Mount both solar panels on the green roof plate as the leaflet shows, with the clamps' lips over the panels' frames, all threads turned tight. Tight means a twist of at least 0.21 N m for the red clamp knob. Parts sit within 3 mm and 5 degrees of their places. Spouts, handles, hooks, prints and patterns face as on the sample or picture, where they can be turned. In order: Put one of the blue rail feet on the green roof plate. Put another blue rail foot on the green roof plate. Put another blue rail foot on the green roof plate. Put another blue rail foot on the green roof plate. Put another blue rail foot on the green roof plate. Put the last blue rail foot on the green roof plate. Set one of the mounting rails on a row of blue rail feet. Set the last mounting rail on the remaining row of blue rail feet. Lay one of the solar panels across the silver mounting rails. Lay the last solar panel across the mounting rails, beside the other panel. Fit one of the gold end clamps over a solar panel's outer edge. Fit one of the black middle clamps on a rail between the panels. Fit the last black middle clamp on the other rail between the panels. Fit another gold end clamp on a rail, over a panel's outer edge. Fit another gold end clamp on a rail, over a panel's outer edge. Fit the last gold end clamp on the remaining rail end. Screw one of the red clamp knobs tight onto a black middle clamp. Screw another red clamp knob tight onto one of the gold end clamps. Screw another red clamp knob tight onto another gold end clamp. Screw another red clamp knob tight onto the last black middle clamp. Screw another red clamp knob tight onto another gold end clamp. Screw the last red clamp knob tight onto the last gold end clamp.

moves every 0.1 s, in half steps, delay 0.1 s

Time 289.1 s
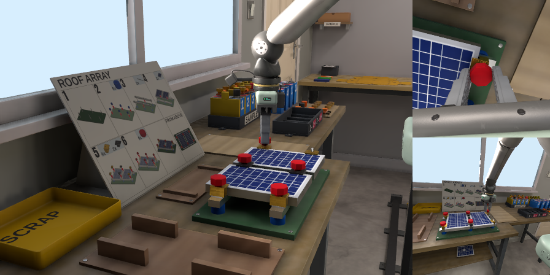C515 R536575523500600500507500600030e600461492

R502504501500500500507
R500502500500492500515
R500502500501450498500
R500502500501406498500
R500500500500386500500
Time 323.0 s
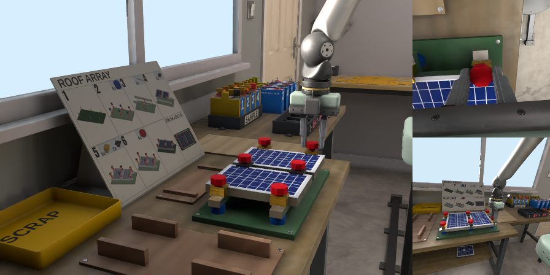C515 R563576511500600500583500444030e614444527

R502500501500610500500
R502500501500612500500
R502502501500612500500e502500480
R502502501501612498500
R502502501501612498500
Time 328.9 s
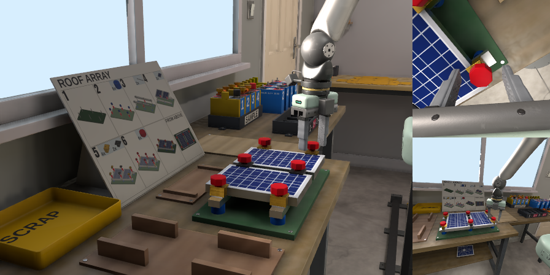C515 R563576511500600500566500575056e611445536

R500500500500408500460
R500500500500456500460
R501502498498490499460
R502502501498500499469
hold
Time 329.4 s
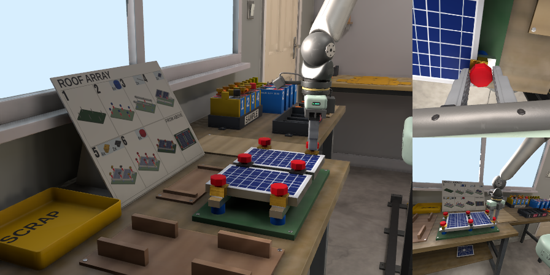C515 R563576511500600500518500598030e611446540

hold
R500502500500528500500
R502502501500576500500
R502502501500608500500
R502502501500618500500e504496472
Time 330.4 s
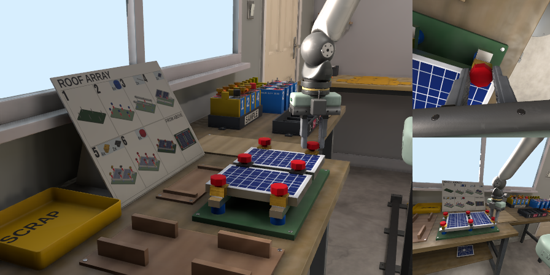C515 R563576511500600500595500468030e613444528

R500502500500620500500
R500502500500620500500
R502502501500620500500
R502502501500620500500
R502502501500620500500
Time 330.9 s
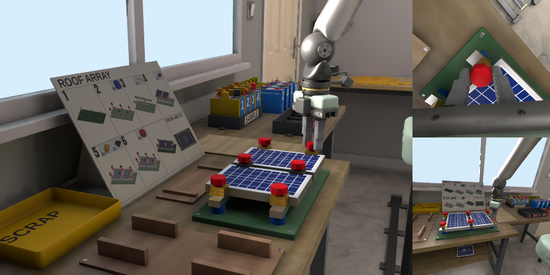C515 R563576511500600500523500403030e615444520

R500502500500620500500
R500502500500620500500
R502502501500618500500e503502478
R502502501500618500500
R502502501500618500500
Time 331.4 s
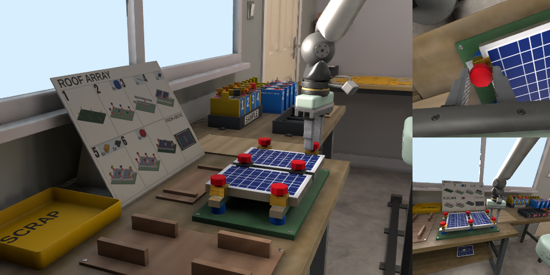C515 R563576511500600500422500437030e616444513

R502502501500618500500
R502502501500620500500
R502502501500620500500
R502502501500618500500
R502502501500618500500
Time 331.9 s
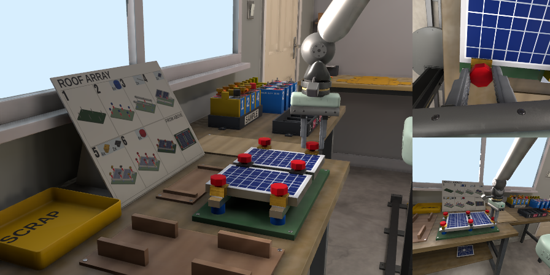C515 R563576511500600500410500543030e618446503

R502502501500618500500e502510465
R502502501501620498500
R502502501501620498500
R502502501500618500500
R502502501500592500500
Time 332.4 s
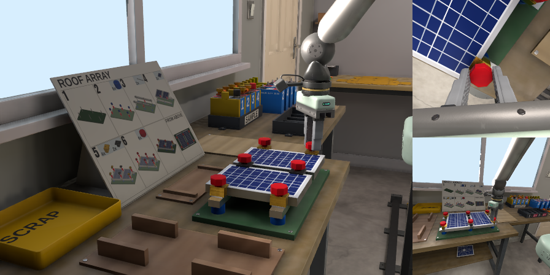C515 R563576511500600500500500600030e619449492

R500502500500544500500
hold
hold
R502502501500500500510
R502502501500500500508
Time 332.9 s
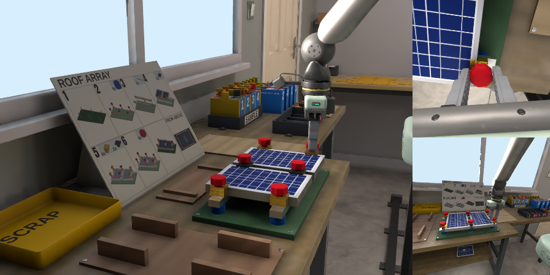C515 R564577511500600500520500598041e619450490

R500500500500490500515
R498500499500450500500
R498500499500406500500
R500500500500386500500
R500498500500382500500
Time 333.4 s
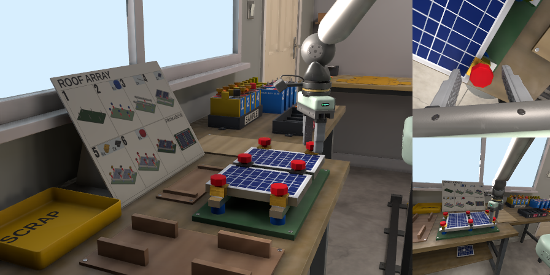C515 R563577511500600500461500592056e618448496

R500498500500382500500
R500500500500382500500
R500500500500382500500
R500500500500382500500
R500500500501382498500
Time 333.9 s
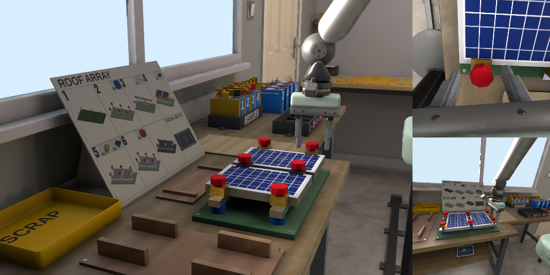C515 R563577511500600500400500505056e617445506

R500500500501382498500
R500500500498382499500
R500500500498382499500
R500500500500382500500
R500500500500382500500
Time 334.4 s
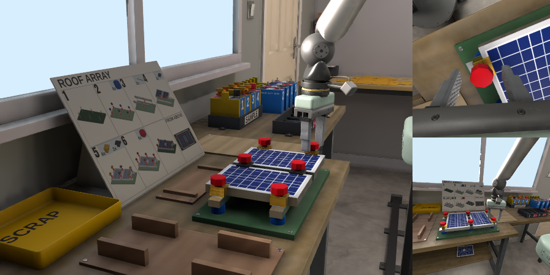C515 R563577511500600500452500412056e615444514

R502500501500382500500
R500500500500382500500
R500500500500382500500
R500500500500382500500
R500500500500382500500
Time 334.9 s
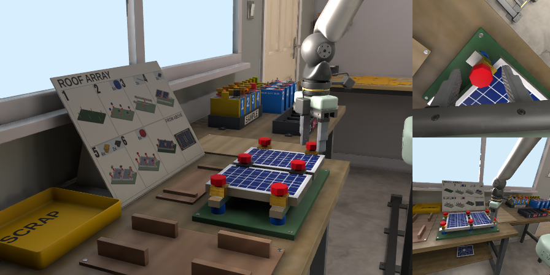C515 R563577511500600500559500419056e614444522

R500500500500382500500
R500500500500382500500e493504536
R500500500500384500500
R499500502500384500500
R500500500500382500500
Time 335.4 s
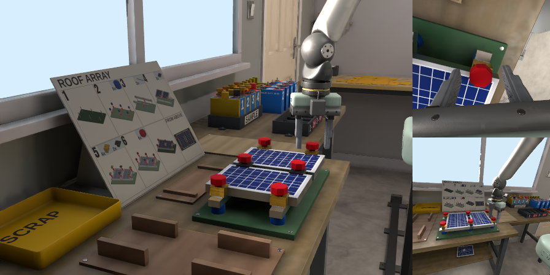C515 R563577511500600500599500517056e613444530

R500500500500382500500
R500500500500382500500
R500500500500382500500
R500500500500390500460
R500500500500432500460
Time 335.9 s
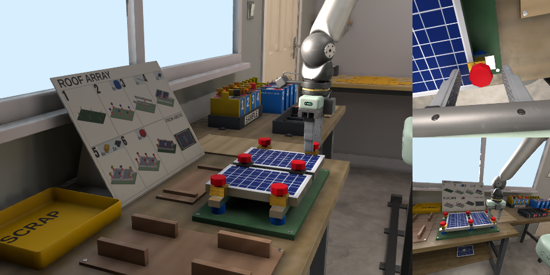C515 R563576511500600500529500596055e611446538

R500502500500476500460
R500502500500496500469
R500502500500510500500
R502502501500552500500
R502502501500596500500
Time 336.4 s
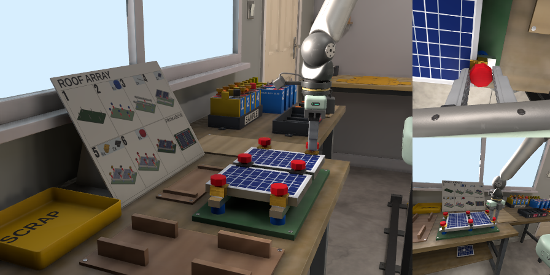C515 R563576511500600500534500594030e611446538

R502502501500616500500
R502502501500620500500
R502502501500620500500
R502502501500620500500
R502502501500620500500
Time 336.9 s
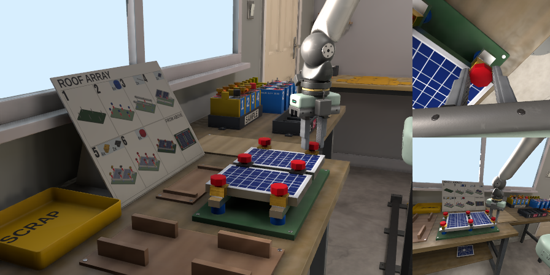C515 R563576511500600500599500512030e613444529

R502502501500620500500
R502502501500620500500
R502502501500620500500
R502502501500620500500e503500478
R502502501500622500500
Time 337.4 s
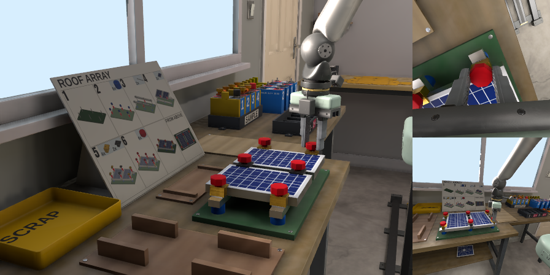C515 R563577511500600500554500416030e614444522

R502502501500620500500
R502502501500620500500
R502502501500620500500
R502502501500620500500
R502502501500620500500
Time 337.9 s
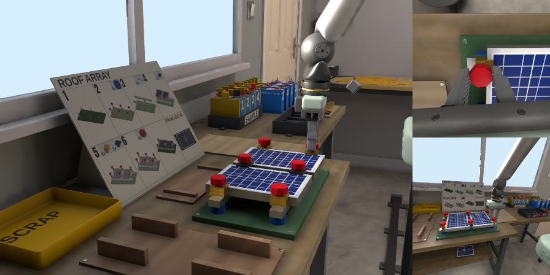C515 R563577511500600500448500415030e616444514

R502502501500620500500
R502502501500620500500
R502502501500620500500
R502502501500620500500e502506471
R502502501500620500500
